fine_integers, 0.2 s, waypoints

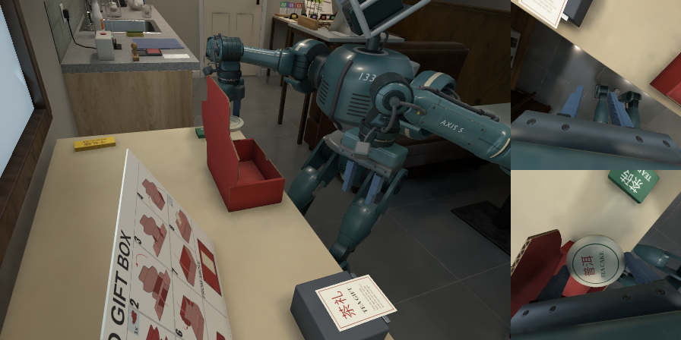R 401 -203 935, 0 0 -100, -91 -42 0, 98. L 419 270 963, 0 0 -100, 1 -100 0, 45. Base. Camera 939 498 1334, -58 -60 -54, -75 65 8
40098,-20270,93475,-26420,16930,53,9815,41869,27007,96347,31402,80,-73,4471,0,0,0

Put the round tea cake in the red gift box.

43768,-10086,91933,-26377,16801,49,8859,41862,27015,96315,31397,77,-75,4471,-13,28,-2
